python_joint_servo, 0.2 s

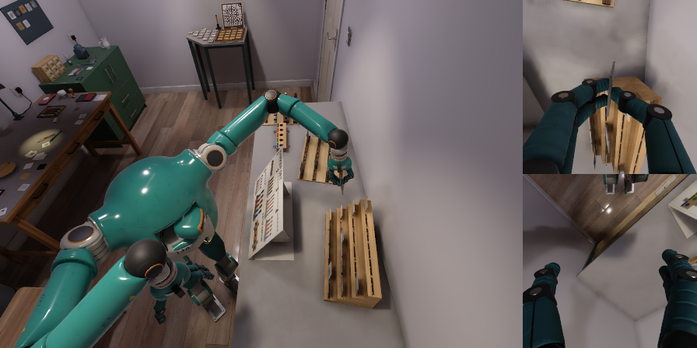R joints 104 57 -50 112 115 -110 -5, 352 -119 366, 0 0 -100, 0 100 0, 126, tips 0 -75 146, 12 74 147, -12 74 147. L joints 45 108 -46 94 -79 69 35, 401 586 191, 17 10 -98, 85 50 19, 0, tips 0 7 144, 12 -6 146, -12 -7 146. Torso joints 477. Base. Camera 664 -84 1041, -49 43 -76, 73 68 -8
right.servo_j([1.823, 0.995, -0.880, 1.956, 2.010, -1.923, -0.080])
right.gripper.move(0.126)
right.move_thumb(0.000, -0.075, 0.146)
right.move_index(0.012, 0.074, 0.147)
right.move_middle(-0.012, 0.074, 0.147)
left.servo_j([0.791, 1.891, -0.805, 1.633, -1.376, 1.209, 0.604])
left.gripper.move(0.000)
left.move_thumb(0.000, 0.007, 0.144)
left.move_index(0.012, -0.006, 0.146)
left.move_middle(-0.012, -0.007, 0.146)
torso.move(0.477)
base.move(0.000, 0.000, 0.000)

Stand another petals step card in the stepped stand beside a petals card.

left.servo_j([0.893, 1.754, -0.744, 1.631, -1.491, 1.365, 0.731])
left.move_thumb(0.000, -0.019, 0.128)
left.move_index(0.012, 0.016, 0.134)
left.move_middle(-0.012, 0.014, 0.134)
